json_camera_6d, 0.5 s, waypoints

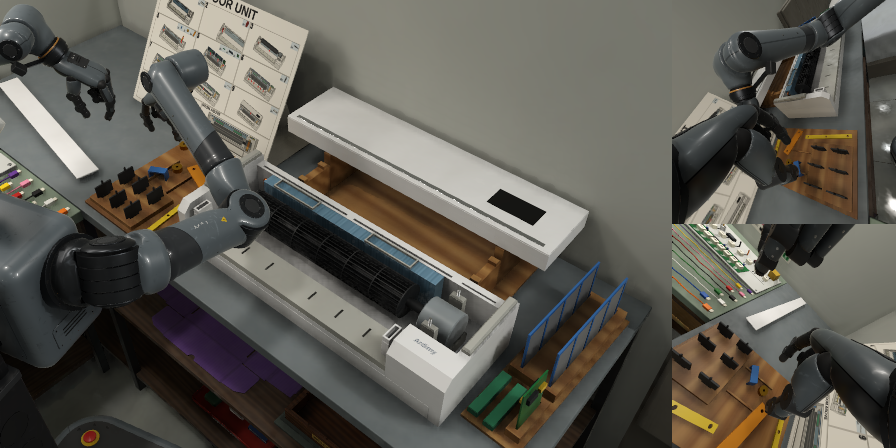R -394 -218 1658, 3 69 72, -81 -41 43, 39, tips 17 8 124, 27 84 125, 6 44 75, -13 40 67. L -514 -242 1549, 0 72 70, -100 1 0, 18, tips 17 -22 124, 26 -70 125, 6 -44 75, -13 -40 66. Base. Camera 1165, 0 -72 -69
{"right": {"position": [-0.394, -0.218, 1.658], "rotation": [-0.589, 0.598, -0.544, -0.808, -0.407, 0.427], "gripper": 0.039, "thumb": [0.017, 0.008, 0.124], "index": [0.027, 0.084, 0.125], "middle": [0.006, 0.044, 0.075], "ring": [-0.013, 0.040, 0.067]}, "left": {"position": [-0.514, -0.242, 1.549], "rotation": [0.010, 0.698, -0.716, -1.000, 0.010, -0.005], "gripper": 0.018, "thumb": [0.017, -0.022, 0.124], "index": [0.026, -0.070, 0.125], "middle": [0.006, -0.044, 0.075], "ring": [-0.013, -0.040, 0.066]}, "base": [0.000, 0.000, 0.000]}

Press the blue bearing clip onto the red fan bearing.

{"right": {"position": [-0.440, -0.173, 1.736], "rotation": [-0.381, 0.636, -0.671, -0.924, -0.276, 0.264], "gripper": 0.039, "thumb": [0.017, 0.008, 0.124], "index": [0.026, 0.085, 0.125], "middle": [0.006, 0.044, 0.075], "ring": [-0.013, 0.040, 0.067]}, "left": {"position": [-0.514, -0.242, 1.549], "rotation": [0.010, 0.697, -0.717, -1.000, 0.011, -0.004], "gripper": 0.019, "thumb": [0.016, -0.023, 0.124], "index": [0.025, -0.070, 0.125], "middle": [0.006, -0.044, 0.075], "ring": [-0.013, -0.041, 0.066]}, "base": [0.000, 0.000, 0.000]}
